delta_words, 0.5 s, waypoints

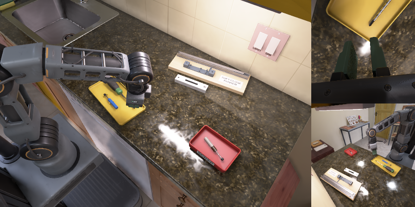R -93 590 449, -18 97 16, 5 -16 99, 23. Base. Camera 686, -2 80 59, 100 3 0

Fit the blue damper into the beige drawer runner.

R left 78 up 1 away 40 tipaway 5 cw 33 tipleft 21
